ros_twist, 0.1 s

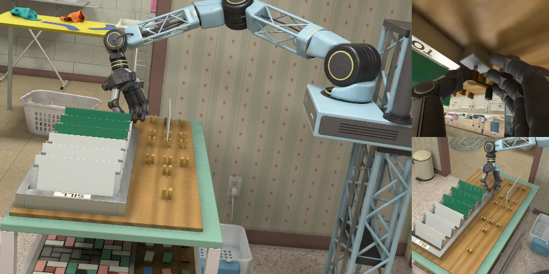R 773 -104 78, -33 39 -86, -59 -80 -13, 29, tips 0 -30 176, 30 24 177, 0 22 177, -30 34 179. Camera 424 1785 679, 3 -95 -32, -99 -8 13

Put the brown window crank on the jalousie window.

twist: {linear: {x: 0.003, y: 0.003, z: -0.011}, angular: {x: 0.00, y: 0.00, z: 0.00}}
gripper: {position: 0.014}
thumb: {thumb_x: 0.000, thumb_y: -0.019, thumb_z: 0.009}
index: {index_x: 0.000, index_y: 0.000, index_z: 0.000}
middle: {middle_x: 0.000, middle_y: 0.011, middle_z: 0.000}
ring: {ring_x: 0.000, ring_y: 0.013, ring_z: 0.000}
